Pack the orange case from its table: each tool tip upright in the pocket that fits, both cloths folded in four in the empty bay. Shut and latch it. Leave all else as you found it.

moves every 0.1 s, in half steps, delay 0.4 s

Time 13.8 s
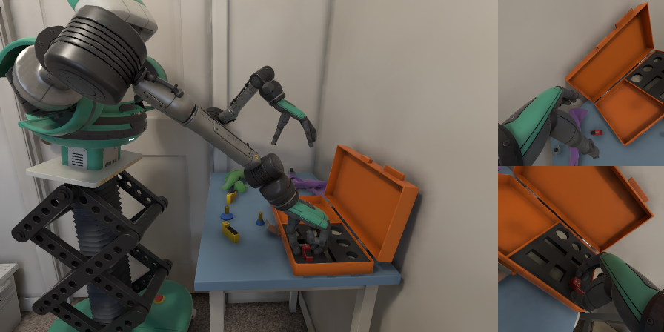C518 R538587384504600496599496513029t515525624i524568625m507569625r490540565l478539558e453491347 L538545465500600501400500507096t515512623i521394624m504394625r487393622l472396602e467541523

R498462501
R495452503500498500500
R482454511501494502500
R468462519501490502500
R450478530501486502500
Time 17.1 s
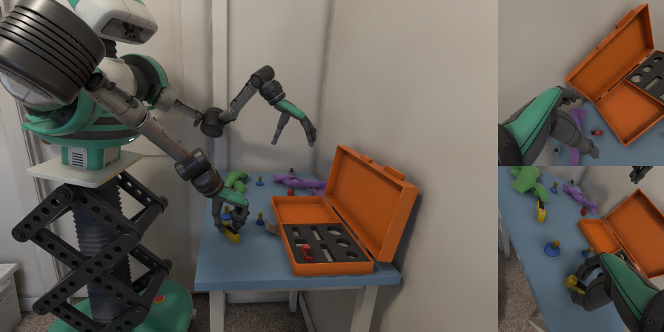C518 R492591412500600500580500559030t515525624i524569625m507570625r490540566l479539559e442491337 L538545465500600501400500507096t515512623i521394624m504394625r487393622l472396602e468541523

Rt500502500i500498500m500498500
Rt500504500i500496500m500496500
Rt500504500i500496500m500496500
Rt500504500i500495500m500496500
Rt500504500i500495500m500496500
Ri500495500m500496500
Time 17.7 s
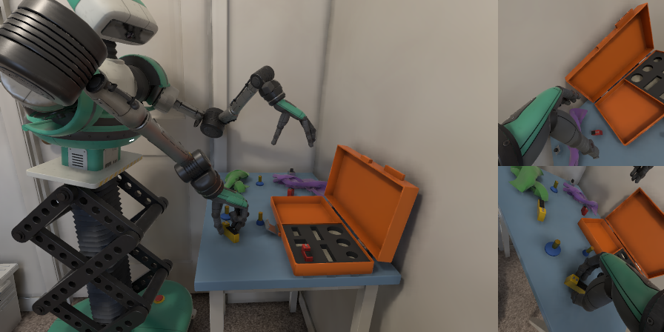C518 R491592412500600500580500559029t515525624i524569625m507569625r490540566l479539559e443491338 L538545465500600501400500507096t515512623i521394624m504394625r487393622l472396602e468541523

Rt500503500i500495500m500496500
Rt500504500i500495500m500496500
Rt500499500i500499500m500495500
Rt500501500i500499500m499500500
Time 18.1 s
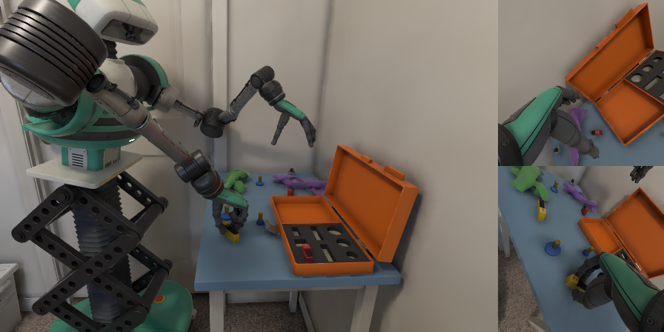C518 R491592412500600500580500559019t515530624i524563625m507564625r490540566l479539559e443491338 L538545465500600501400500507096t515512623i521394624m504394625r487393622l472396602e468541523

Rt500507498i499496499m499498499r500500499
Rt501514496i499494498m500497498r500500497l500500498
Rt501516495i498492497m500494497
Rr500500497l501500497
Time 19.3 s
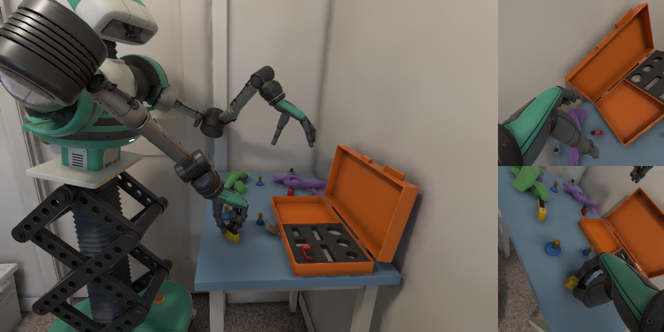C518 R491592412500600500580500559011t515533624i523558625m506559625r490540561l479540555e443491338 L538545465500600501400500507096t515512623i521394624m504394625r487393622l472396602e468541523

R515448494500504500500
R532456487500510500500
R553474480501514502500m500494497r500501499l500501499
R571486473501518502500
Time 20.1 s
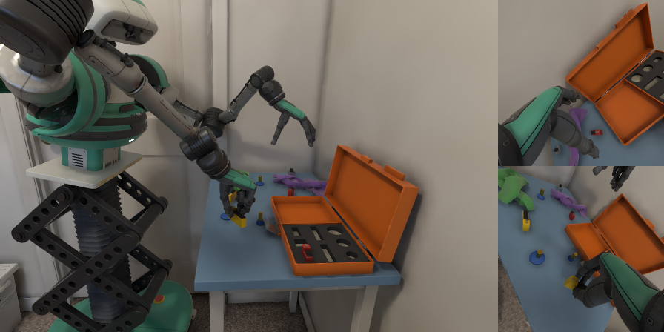C518 R498578409500600500584500554011t515533624i523558625m506559625r490542557l478541551e440478340 L538545465500600501400500507096t515512623i521394624m504394625r487393622l472396602e468541523

R584496465500524500500e524520514
R584496467500522500500e527526516
R584496467499522498500e528524519
R584496467499522498500e532522527
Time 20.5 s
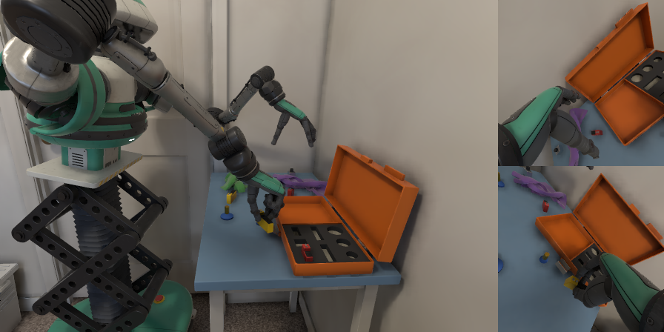C518 R516577402500600500592500540011t515533624i523558625m506559625r490543556l478541551e446479344 L538545465500600501400500507096t515512623i521394624m504394625r487393622l472396602e468541523

R579496469499522498500
R571500473499520498500
R552510478499514498500e524532519
R531520485498508499500e516540506
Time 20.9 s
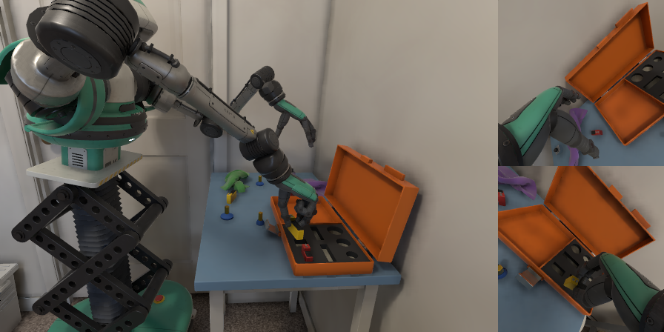C518 R534577395499600500597501524011t515533624i523558625m506559625r490543556l478541551e452483348 L538545465500600501400500507096t515512623i521394624m504394625r487393622l472396602e467541523

R514526492e509532502
R503522497499502498500
R496512501
hold
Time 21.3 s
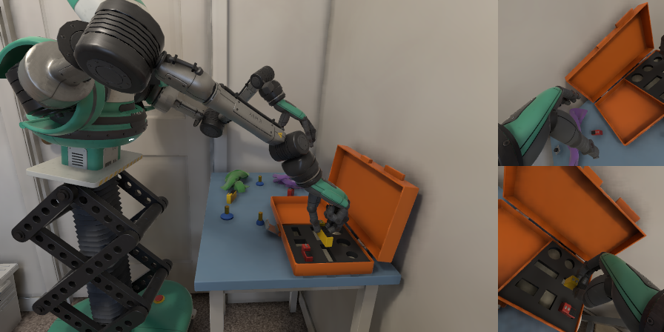C518 R549577389499600501599501510011t515533624i523558625m506559625r490543556l478541551e458489354 L538546465500600501400500507096t515512623i521394624m504394625r487393622l472396602e467541523

hold
hold
hold
R500496500 L500506500e500512494
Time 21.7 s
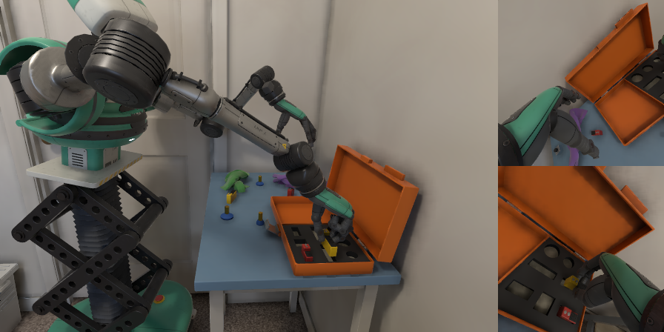C518 R551582388500600500600500508011t515533624i523558625m506559625r490543556l478541551e459493354 L538545465500600501400500507096t515512623i521394624m504394625r487393622l472396602e467541523

Re498506492 L500516500e500530485
Re496510486 L500526500e502544483
Re496512485 L502530501e504550484
R500496500e495514483 L500534500501500502500e506554484
Re495518483 L500536500e509556485
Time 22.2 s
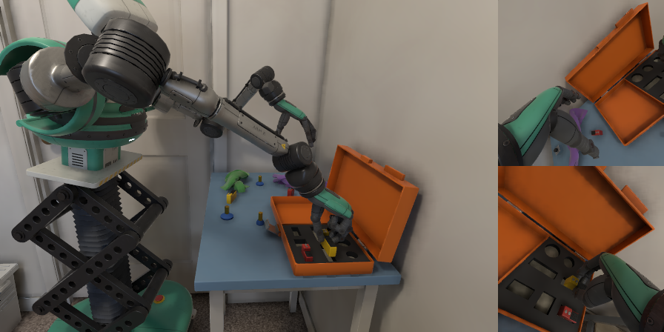C518 R551582388500600500600500508011t515533624i523558625m506559625r490543556l478541551e459493354 L538546465500600501400500507096t515512623i521394624m504394625r487393622l472396602e467542522

R500496500e495520483 L498534501e509556485
Re496520485 L500530500e507552486
R500498500e497516488 L498522501e505544486
R500500500e498514492 L498514501499500498500e503534487
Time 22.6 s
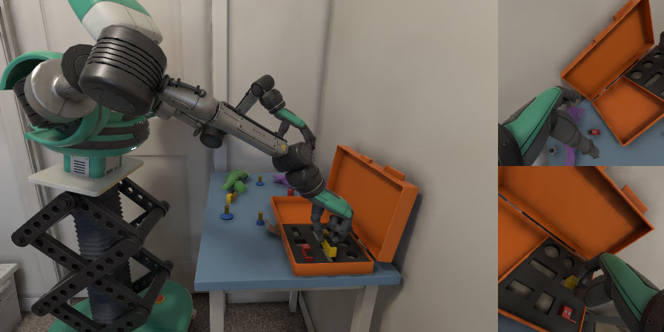C518 R550582388500600500600500508011t515533624i523558625m506559625r490543556l478541551e458496351 L538553465499600501400499507096t515512623i521394624m504394625r487393622l472396602e468552519

R500502500 Le501522487
hold
R498498501
hold
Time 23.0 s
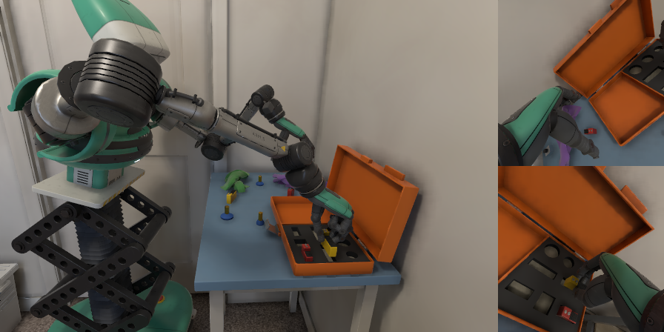C518 R551582388500600500600500508011t515533624i523558625m506559625r490543556l478541551e457501348 L538560465499600501400499507096t515512623i521394624m504394625r487393622l472396602e469563516

hold
hold
R502504499502500499500
R502506501
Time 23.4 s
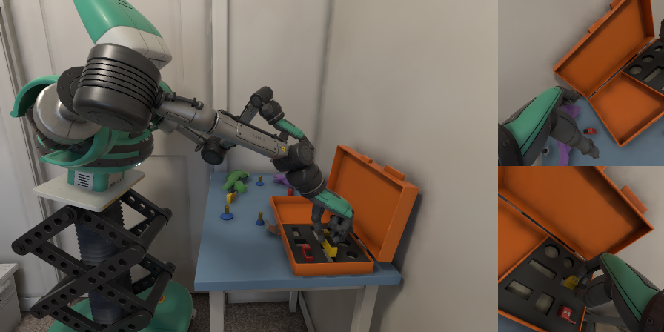C518 R551582388500600500600500508011t515533624i523558625m506559625r490543556l478541551e457502348 L538560465500600501400500507096t515512623i521394624m504394625r487393622l472396602e470566514

R502510501502502501500
R505512503505504503500
R505510503505504503500
R502506501
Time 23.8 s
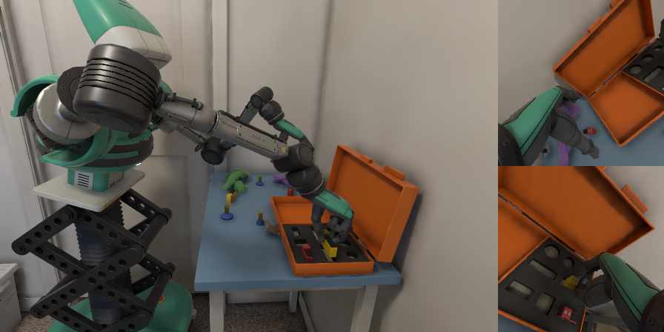C518 R551583388500600501600500508011t515533624i523558625m506559625r490543556l478541551e457502348 L538560465500600501400500507096t515512623i521394624m504394625r487393622l472396602e470566514

R501502502
hold
hold
hold
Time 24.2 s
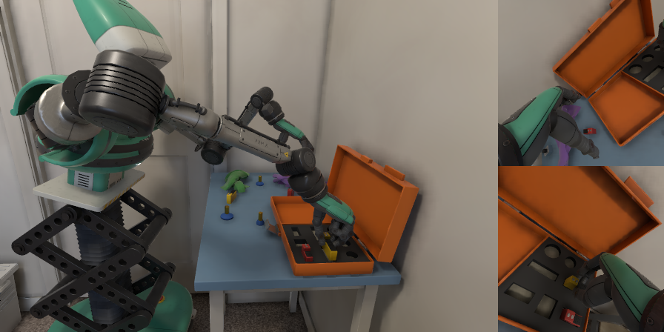C518 R552585389498600503600502506011t515533624i523558625m506559625r490543556l478541551e459503348 L538560465500600501400500507096t515512623i521394624m504394625r487393622l472396602e470566514

R499500498500502500500
R499502498
R499504498500502500500
R500506500
R500506500
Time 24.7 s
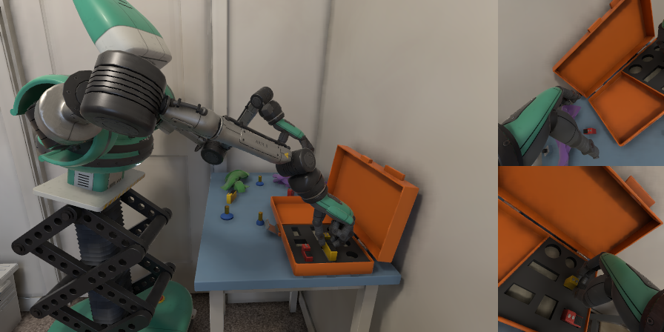C518 R552585389498600503600501506011t515533624i523558625m506559625r490543556l478541551e459504349 L538560465500600501400500507096t515512623i521394624m504394625r487393622l472396602e470566514

R500506500t500514496i500493498
R498506501
R498504501
hold
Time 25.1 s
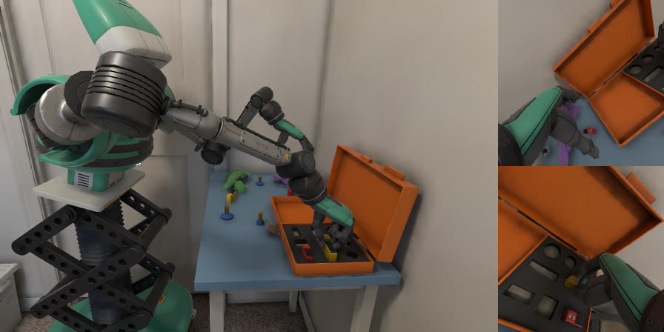C518 R552586389498600503600501505011t515533624i523558625m506559625r490543556l478541551e459504349 L538560465500600501400500507096t515512623i521394624m504394625r487393622l472396602e470566514

R499500498
hold
hold
R500500500t501511497i499495498m500495498
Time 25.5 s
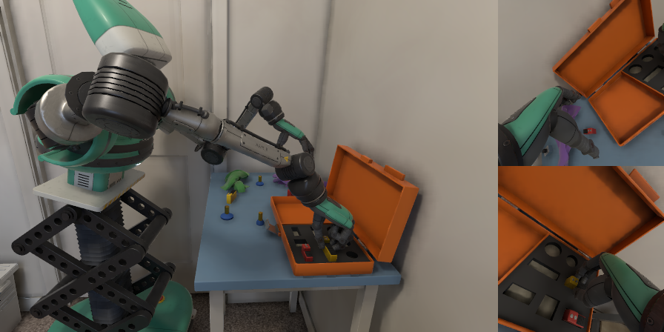C518 R552587389498600503600501505011t514533624i525558626m506559625r490543556l478541551e459504349 L538560465500600501400500507096t515512623i521394624m504394625r487393622l472396602e470566514

Rt500504499i499498499m500498499
Rt500499500i500501500m500501500
Rt500499500i500501500
Rt500498500i500502500m500502500
Rt500498500i500503500m500503500
Rt500495500i500507500m500506500r500499501l500499501
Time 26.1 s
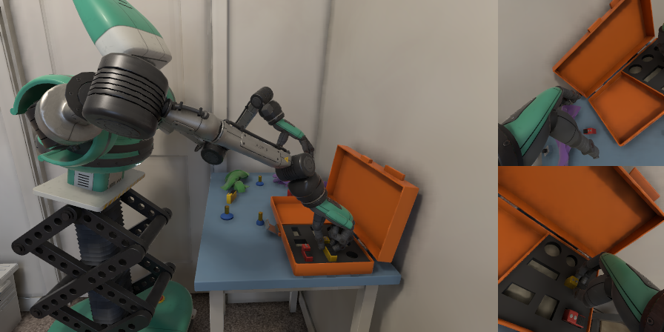C518 R552587389498600503600502505012t514532624i524559625m507560625r490543556l478541551e459504349 L538560465500600501400500507096t515512623i521394624m504394625r487393622l472396602e470566514

Ri500507500r500497503
Rm500504500r500498506l501498505
Rt501499500i499502500l501499504
Rr500500503
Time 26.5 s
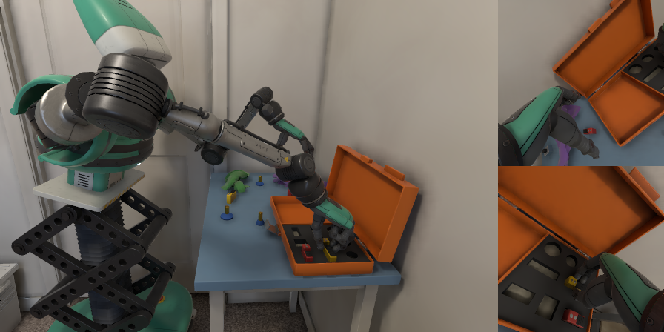C518 R552587389498600503600501505018t514529625i524561626m507563625r490543556l478541551e459504349 L538560465500600501400500507096t515512623i521394624m504394625r487393622l472396602e470566514

Rr500500502l500500502
Rr500500502
Rl500500502
Rr500500502
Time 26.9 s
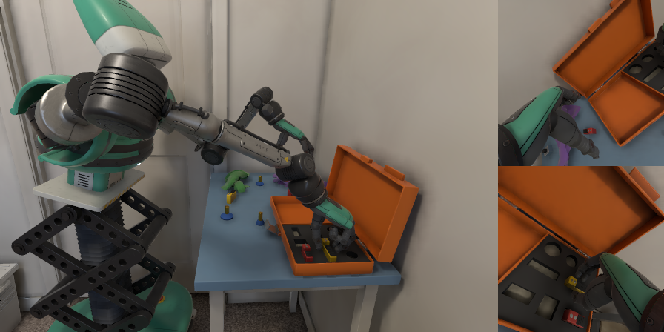C518 R552587389498600503600501505027t515526625i524568626m507568625r490540562l479539555e459504349 L538560465500600501400500507096t515512623i521394624m504394625r487393622l472396602e470566514

R498498501t500498500i500503500m500503500r500500502l500500502
R498488501t500497500m500504500
R500476500i500503500
R498460501l501500501
R494448502
R477446506
R459450511498498501500
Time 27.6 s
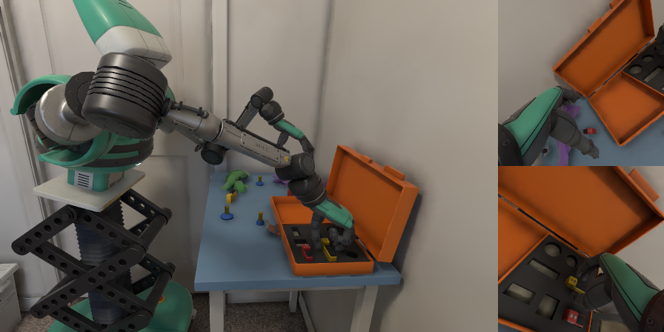C518 R551587389498600503600502505031t515524625i524570626m507570625r490540565l478539559e459504349 L538561465500600501400500507096t515512623i521394624m504394625r487393622l472396602e470566514

R438458516498496499500
R425466520498496499500
R418472519498496499500
R422476518
